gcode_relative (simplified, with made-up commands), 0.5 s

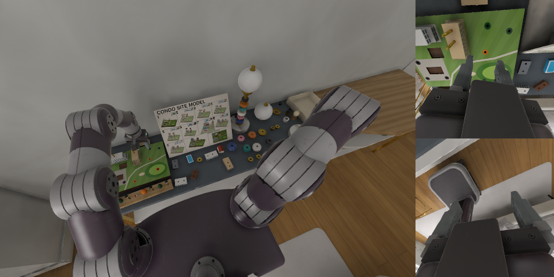R 139 -389 139, 1 -1 -100, -26 -97 1, 94. L 541 154 138, 2 1 -100, -25 -97 -2, 42. Base. Camera 8 -25 874, 52 -19 -83, -34 -94 0

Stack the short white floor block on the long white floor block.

T1 G91 G1 X0.1 Y-0.4 Z-0.2
T2 G91 G1 X-41.1 Y-130.6 Z-27.3 A-0.2 B0.1 C-26.7 S42.3
